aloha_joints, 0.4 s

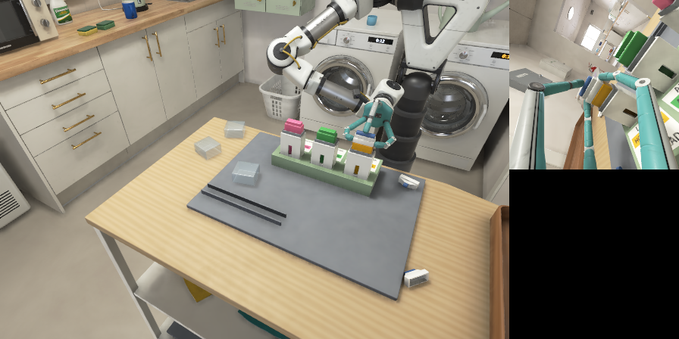R joints 62 34 -117 122 -46 -97 -70, 547 -23 157, 100 9 2, 2 2 -100, 47, tips 0 -29 197, 30 -1 198, -31 0 198. Torso joints 358. Base. Camera 1221 122 601, -63 -45 -64, -56 83 -3
[1.078, 0.596, -2.043, 2.136, -0.803, -1.701, -1.225, 0.27, 0.000, -0.029, 0.197, 0.030, -0.001, 0.198, -0.031, 0.000, 0.198, 0.358, 0.000, 0.000, 0.000]

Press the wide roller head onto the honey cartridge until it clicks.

[1.087, 0.600, -2.032, 2.163, -0.791, -1.708, -1.247, 0.37, 0.000, -0.040, 0.198, 0.037, 0.014, 0.199, -0.038, 0.014, 0.199, 0.359, 0.000, 0.000, 0.000]
